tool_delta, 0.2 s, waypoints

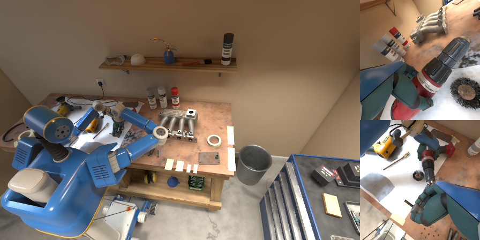R -536 922 829, -39 73 -56, 4 62 78, 23, tips 15 27 124, 21 65 125, 4 65 125. L -586 1015 1058, 2 100 -5, -90 0 -43, 56, tips 17 -12 125, 21 -82 125, 4 -84 125. Base. Camera 1064, -5 70 71, 100 7 0

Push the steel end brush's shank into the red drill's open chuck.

R491502499502509517485t502518495i499489496m500495498 L501500497500500500485t502480498i499513498m500506499 B500500500
